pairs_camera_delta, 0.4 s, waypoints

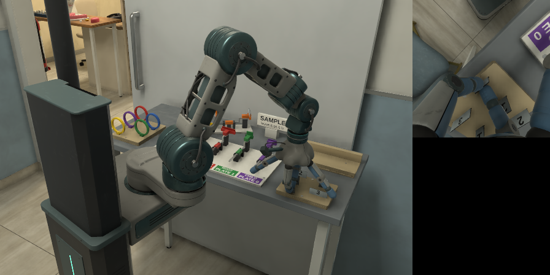R 256 148 1142, -1 89 45, 52 -38 77, 0, tips 0 -8 158, 124 0 138, 0 10 158, -124 0 138. Base. Camera 682, 1 -89 -45

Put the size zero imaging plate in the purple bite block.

position x=+0 y=-26 z=-10 thumb thumb_x=+0 thumb_y=+23 thumb_z=-18 index index_x=-9 index_y=+0 index_z=+8 middle middle_x=+0 middle_y=-36 middle_z=-30 ring ring_x=+9 ring_y=+0 ring_z=+8 | base forward=+0 left=+0 turn_left=+0.0
